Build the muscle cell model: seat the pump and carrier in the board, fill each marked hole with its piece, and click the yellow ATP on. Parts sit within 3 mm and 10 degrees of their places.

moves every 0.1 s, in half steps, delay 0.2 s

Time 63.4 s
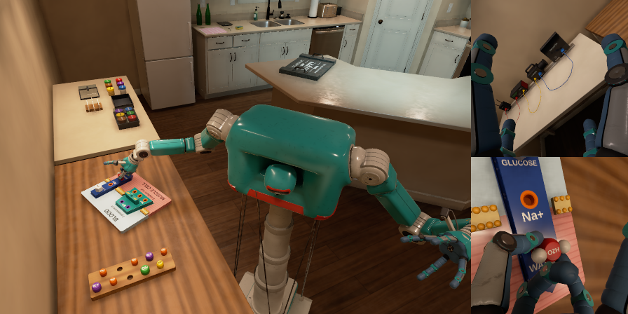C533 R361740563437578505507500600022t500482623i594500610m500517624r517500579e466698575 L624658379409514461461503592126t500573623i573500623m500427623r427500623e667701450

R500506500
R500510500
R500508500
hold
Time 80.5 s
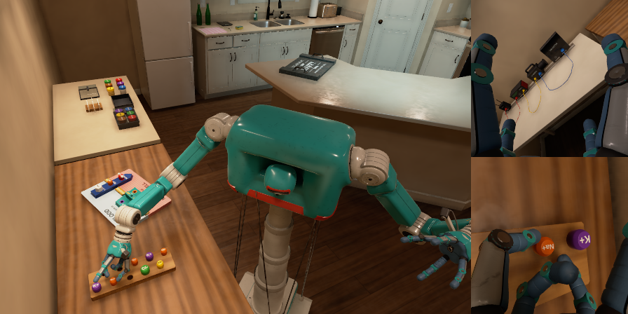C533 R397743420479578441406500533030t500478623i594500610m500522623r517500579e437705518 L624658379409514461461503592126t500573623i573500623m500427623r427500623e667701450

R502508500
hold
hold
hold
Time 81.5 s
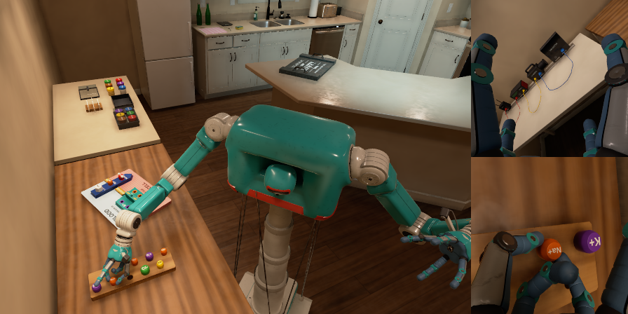C533 R397746420479578441406500533022t500483623i594500610m500518623r517500579e438706517 L624658379409514461461503592126t500573623i573500623m500427623r427500623e667701450

Rt500503499m500495500
Rt500504499m500495499
Rt500504498m500494498
hold
hold
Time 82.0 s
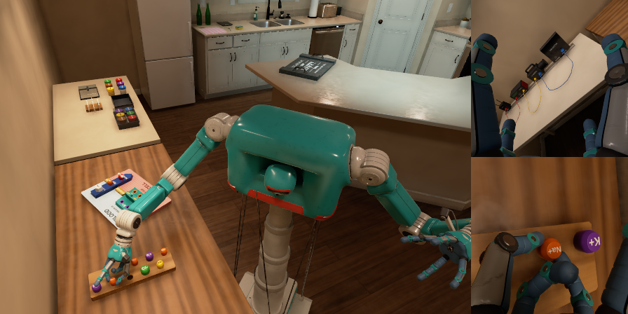C533 R397746420479578441406500533020t500483624i594500610m500517624r517500579e438706517 L624658379409514461461503592126t500573623i573500623m500427623r427500623e667701450

R500474500
R500450502
R499428513500504500500
R497418530500508500500
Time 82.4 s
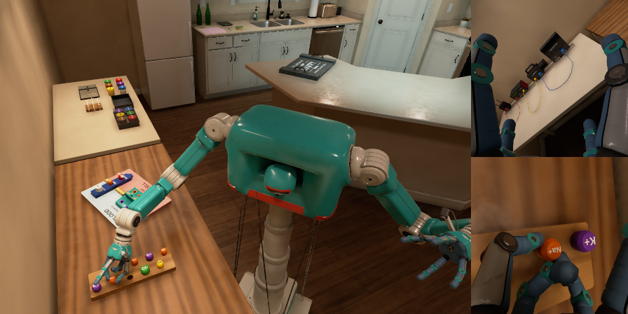C533 R397741420479578441406500533020t500483623i594500610m500517624r517500579e437705518 L624658379409514461461503592126t500573623i573500623m500427623r427500623e667701450

R494436559500516500500
R493462586500524500500
R492482599500530500500e517504578
R490492601500530500500
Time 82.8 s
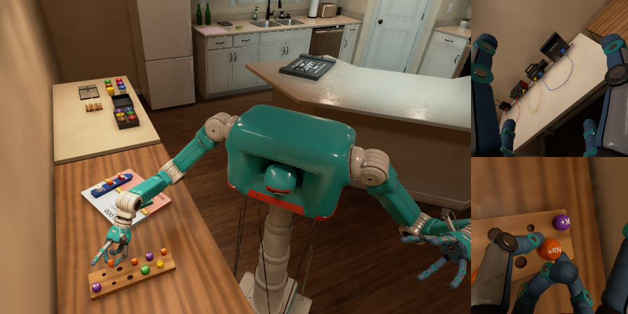C533 R395728432472578444410500544020t500483623i594500610m500517624r517500579e437704527 L624658379409514461461503592126t500573623i573500623m500427623r427500623e667701450

R490496601500530500500
R490498601500530500500
R490498601500530500500
R490498599502530500500
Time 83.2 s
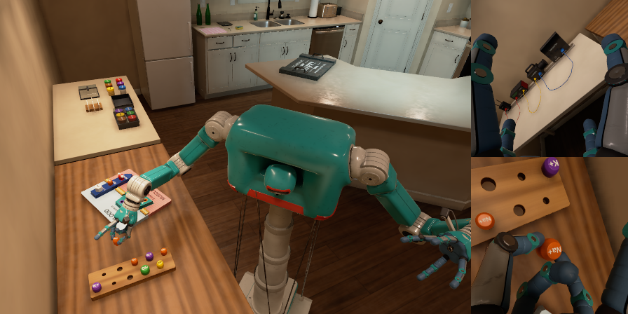C533 R393727455460577451423500564020t500483623i594500610m500517624r517500579e443705544 L624658379409514461461503592126t500573623i573500623m500427623r427500623e667701450

R490498599502530500500e540496560
R490498599500530500500e542494560
R490498601500530500500e546494554
R490496601500532500500e547494550
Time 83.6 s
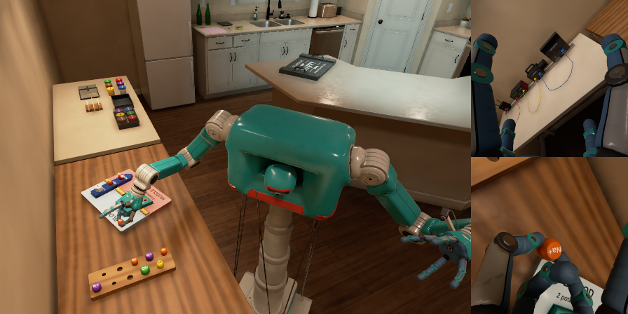C533 R391727475451578461438500578020t500483623i594500610m500517624r517500579e450705555 L624658379409514461461503592126t500573623i573500623m500427623r427500623e667701450

R490496599500532500500
R490498599500530500500
R488498602502530500500
R490498599502530500500e542488535
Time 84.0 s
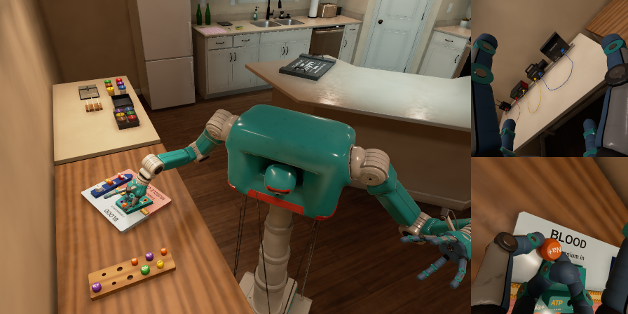C533 R389726500442578475460500592020t500483623i594500610m500517624r517500579e463703568 L624658379409514461461503592126t500573623i573500623m500427623r427500623e667701450

R490498599500530500500e541486533
R488500600500530500500e540488527
R489508596500526500500e538492521
R491516587500522502500e537492518
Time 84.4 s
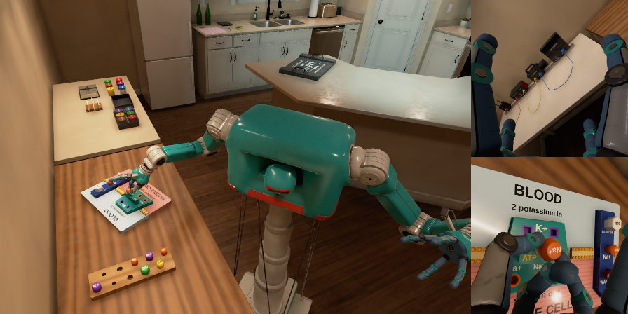C533 R386726520438578487480500598020t500483623i594500610m500517624r517500579e470701574 L624658379409514461461503592126t500573623i573500623m500427623r427500623e667701450

R494524565502514500500
R496524542502506500500
R497516521
hold
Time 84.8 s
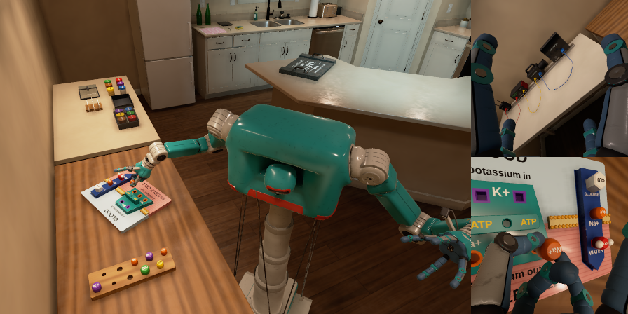C533 R385731538437578496493499600020t500483623i594500610m500517624r517500579e478699578 L624658379409514461461503592126t500573623i573500623m500427623r427500623e667701450

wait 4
R500498498
hold
hold
hold
R500508498500502500500
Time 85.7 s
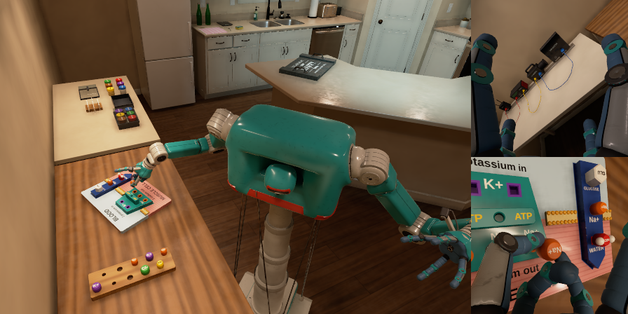C533 R384732539437578497493499600020t500483623i594500610m500517624r517500579e479699578 L624658379409514461461503592126t500573623i573500623m500427623r427500623e667701450

R500518498502504501500
R500520498502504501500
R501520498
R500516500
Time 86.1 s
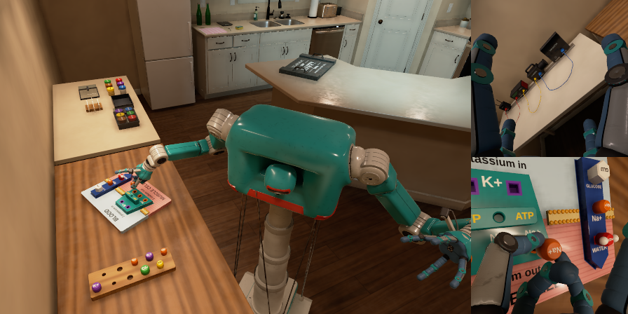C533 R384735539437577499496498600020t500483623i594500610m500517624r517500579e480701576 L624658379409514461461503592126t500573623i573500623m500427623r427500623e667701450

R500512500
R500510500
R500508500
R500506500
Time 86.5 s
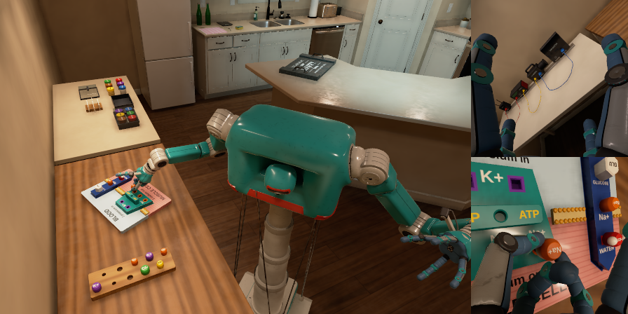C533 R384739539437577499496498600020t500483623i594500610m500517624r517500579e481702575 L624658379409514461461503592126t500573623i573500623m500427623r427500623e667701450

R500506500
hold
hold
hold
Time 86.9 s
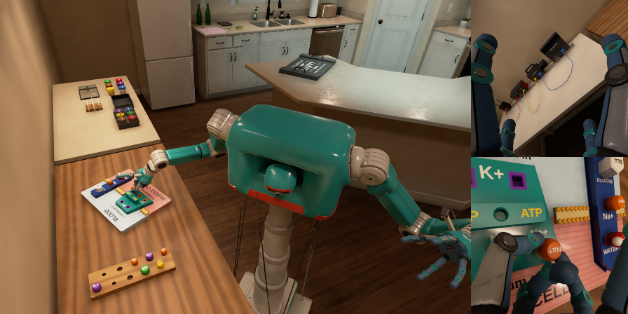C533 R384741539437577499496498600020t500483623i594500610m500517624r517500579e481703574 L624658379409514461461503592126t500573623i573500623m500427623r427500623e667701450

R500504500
R500510500
hold
hold
hold
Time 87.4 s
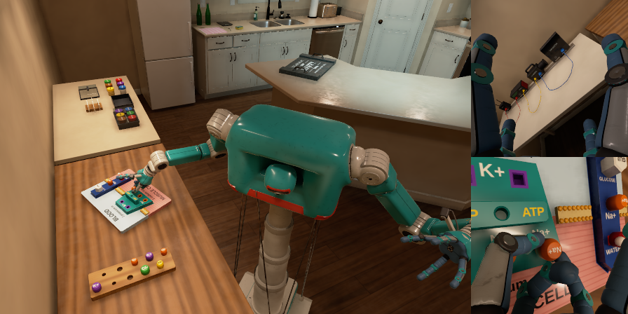C533 R384742539437577499496498600020t500483623i594500610m500517624r517500579e482703574 L624658379409514461461503592126t500573623i573500623m500427623r427500623e667701450

hold
hold
R500498502
hold
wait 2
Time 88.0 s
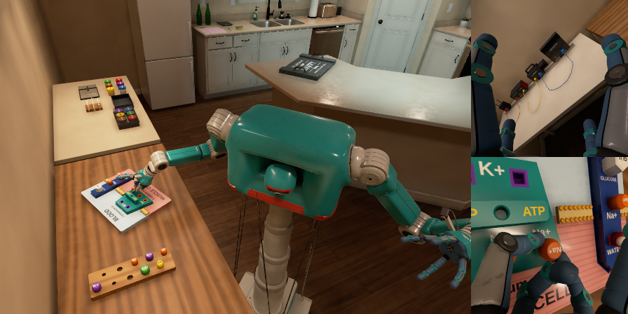C533 R384742539437577499496498600020t500483623i594500610m500517624r517500579e482703574 L624658379409514461461503592126t500573623i573500623m500427623r427500623e667701450

Rt500492500m500506500
Rt500487499m500509500
Rt500484499m500510500
Rt500495500m500505500
Rt500504501m500499500
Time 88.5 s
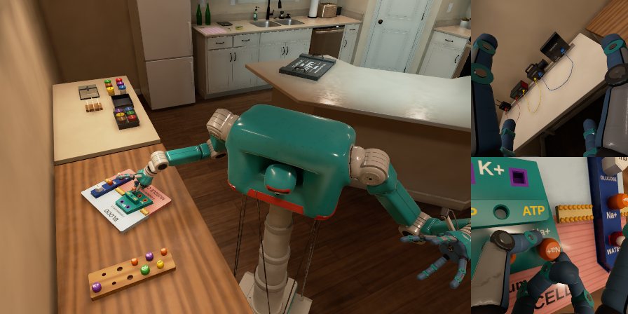C533 R385742539437577499496498600033t500475623i594500610m500522624r517500579e482703574 L624658379409514461461503592126t500573623i573500623m500427623r427500623e667701450

Rt500508501
Rt500507500m500497499
hold
hold
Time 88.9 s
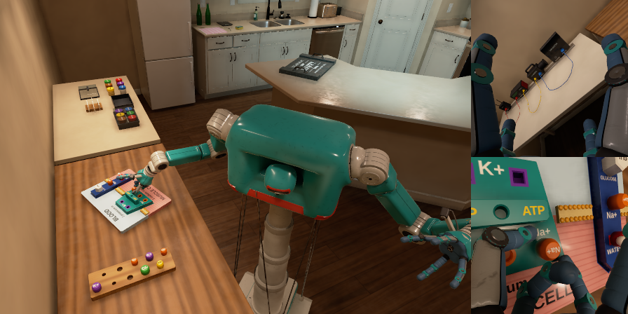C533 R385742539437577499496498600034t500476624i594500610m500523624r517500579e482703574 L624658379409514461461503592126t500573623i573500623m500427623r427500623e667701450

R500474500e492490510
R502452493500498500500e486484518
R512456464500486500500
R522470431501474498500
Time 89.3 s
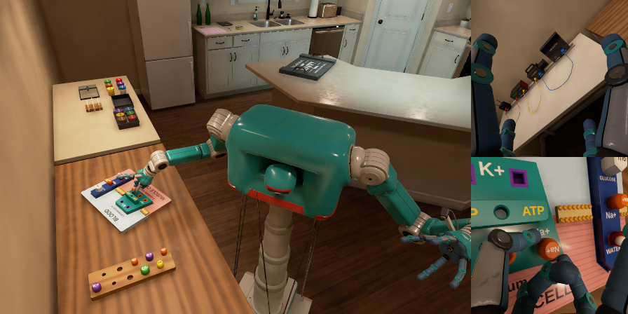C533 R384738539437577499496498600030t500478623i594500610m500522623r517500579e480701576 L624658379409514461461503592126t500573623i573500623m500427623r427500623e667701450

R527484411501466498500
R527494403501464498500
R529498402500462498500e468502489
R529500402500462498500e464500488
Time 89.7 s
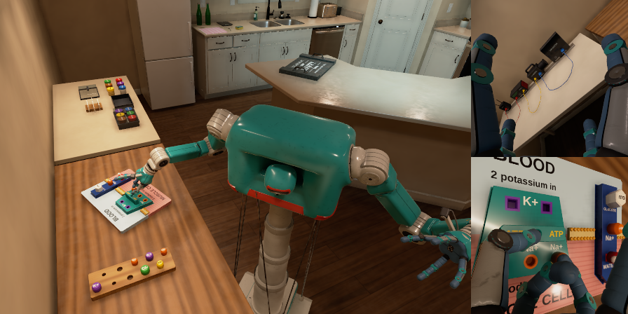C533 R389733523439578487475497597030t500478623i594500610m500522623r517500579e476701575 L624658379409514461461503592126t500573623i573500623m500427623r427500623e667701450

R527500403501464498500
R527498403501464498500
R530498404501462498500
R530498404501462498500
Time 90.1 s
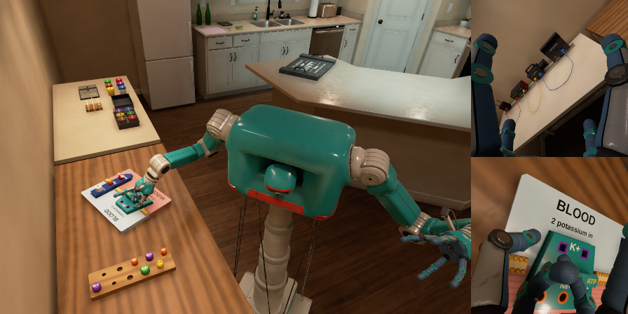C533 R395734500446579471449497586030t500478623i594500610m500522623r517500579e467703571 L624658379409514461461503592126t500573623i573500623m500427623r427500623e667701450

R527498403499464496500
R527498403499464496500e446502456
R527498403501462498500e443500452
R527498403501462498500e447502445
